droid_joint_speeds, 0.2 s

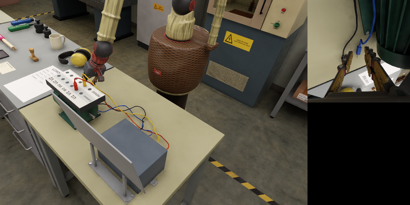R joints 4 34 27 98 106 -22 -10, 614 -142 46, 20 -37 -91, 94 -19 28, 36. Torso joints 334. Camera 1095 699 757, -60 -47 -65, -67 74 7

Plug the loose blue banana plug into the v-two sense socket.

[0.00, 0.09, 0.05, -0.11, -0.10, 0.02, 0.08, 0.73, 0.000]
